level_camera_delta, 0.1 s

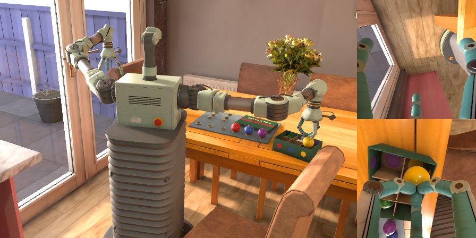R 637 724 1561, -1 100 -5, -84 -3 -54, 5, tips 0 -10 132, 10 5 132, -9 5 132. L -416 576 2153, 0 100 0, 98 0 -19, 142, tips 0 82 147, 71 -41 147, -71 -41 147. Base. Camera 1619, 1 38 93, 100 -1 0

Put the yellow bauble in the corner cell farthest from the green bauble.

R499536500501501500495t500504497i495497497m505497497 L500500500 B500500500
